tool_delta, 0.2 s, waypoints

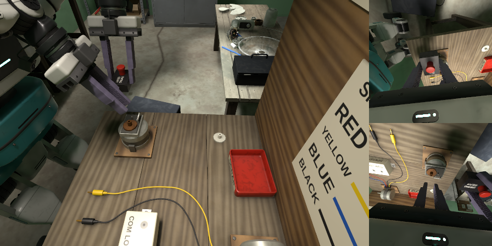R -161 349 388, 53 85 -3, 5 0 100, 20. L -190 356 512, -2 93 -36, 100 0 -6, 50. Base. Camera 516, -1 73 68, 100 1 0

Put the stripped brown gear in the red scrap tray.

R509500514500500500500 L500500500500500500490 B500500500
